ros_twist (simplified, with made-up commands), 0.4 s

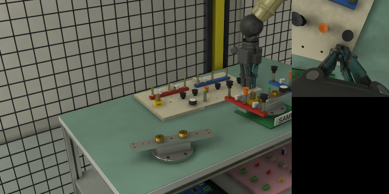R 690 -342 34, 0 0 -100, -50 -86 0, 11. Base. Camera 298 936 570, 53 -75 -41, -83 -55 -7

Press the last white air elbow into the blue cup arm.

twist: {linear: {x: 0.001, y: -0.001, z: 0.023}, angular: {x: 0.00, y: 0.00, z: 0.00}}
gripper: {position: 0.000}
cmd_vel: {linear: {x: 0.000, y: 0.000}, angular: {z: 0.000}}
